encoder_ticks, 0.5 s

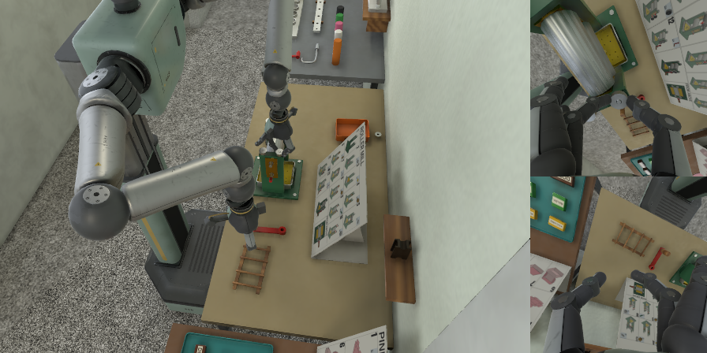R joints 108 73 -120 125 -77 -3 22, 392 -369 326, 0 0 -100, -46 89 0, 36, tips 0 -28 145, 23 102 129, 0 26 147, -23 102 129. L joints 104 4 -130 107 -50 3 -23, 427 22 252, 0 1 -100, 85 -52 -1, 19, tips 0 20 144, 23 -78 145, 0 -17 146, -23 -83 144. Torso joints 921. Base. Camera 570 -893 1277, -13 61 -78, 99 16 -5
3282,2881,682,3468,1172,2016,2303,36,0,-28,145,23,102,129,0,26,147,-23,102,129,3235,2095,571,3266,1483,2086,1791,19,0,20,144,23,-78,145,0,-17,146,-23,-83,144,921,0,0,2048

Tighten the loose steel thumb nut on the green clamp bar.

3280,2883,681,3469,1174,2013,2302,36,0,-28,144,23,102,129,0,26,146,-23,102,130,3239,2091,564,3271,1495,2084,1477,3,0,-6,132,23,-77,145,0,21,123,-23,-89,140,923,0,0,2048
